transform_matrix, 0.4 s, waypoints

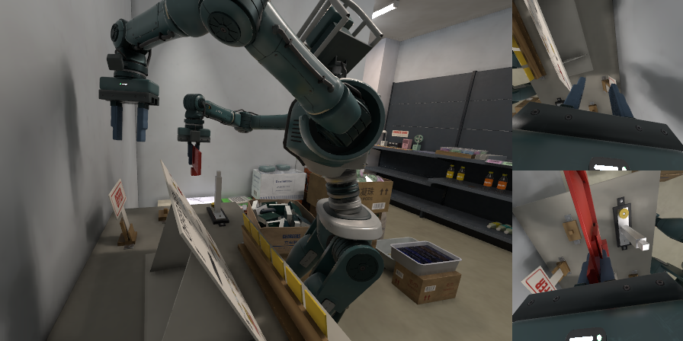R 489 -58 218, 1 2 -100, -89 -45 -1, 10. L 520 266 326, -1 11 -99, 100 4 0, 44. Base. Camera 189 772 377, 8 -98 -20, -99 -9 7
right matrix: 0.452 -0.892 0.006 0.489 -0.892 -0.451 0.016 -0.058 -0.012 -0.013 -1.000 0.218; gripper: 0.010
left matrix: -0.041 0.999 -0.006 0.520 0.993 0.041 0.110 0.266 0.110 -0.001 -0.994 0.326; gripper: 0.044
base: 0.000 0.000 0.000

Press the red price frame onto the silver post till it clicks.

right matrix: 0.452 -0.892 0.004 0.413 -0.892 -0.452 0.007 -0.080 -0.005 -0.007 -1.000 0.254; gripper: 0.000
left matrix: -0.041 0.999 -0.005 0.520 0.993 0.041 0.111 0.266 0.111 0.000 -0.994 0.326
